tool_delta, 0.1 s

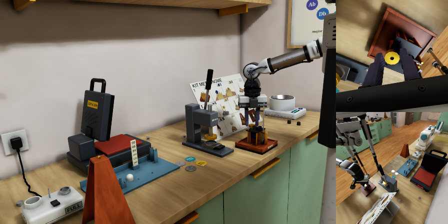R 338 343 1078, 0 100 0, 99 0 -15, 29. Camera 446, -2 24 97, 100 7 0

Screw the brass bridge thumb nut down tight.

R500498500500500448500
